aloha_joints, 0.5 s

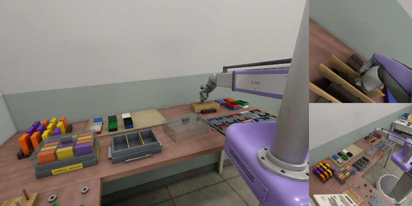R joints -2 82 172 8 -46 -13, 801 65 54, 0 0 -100, 98 21 0, 0, tips 15 40 121, 23 54 121, 6 54 122, -8 30 74, -17 31 65. Torso joints 697. Base. Camera -283 418 441, 95 2 -33, 1 -100 -5
[-0.042, 1.429, 0.172, 0.138, -0.796, -0.232, 0.00, 0.015, 0.040, 0.121, 0.023, 0.054, 0.121, 0.006, 0.054, 0.122, -0.008, 0.030, 0.074, -0.017, 0.031, 0.065, 0.697, 0.000, 0.000, 0.000]

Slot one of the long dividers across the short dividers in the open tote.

[-0.049, 1.506, 0.162, 0.127, -0.868, -0.215, 0.00, 0.015, 0.044, 0.120, 0.023, 0.052, 0.120, 0.006, 0.052, 0.121, -0.008, 0.028, 0.067, -0.016, 0.030, 0.061, 0.697, 0.000, 0.000, 0.000]
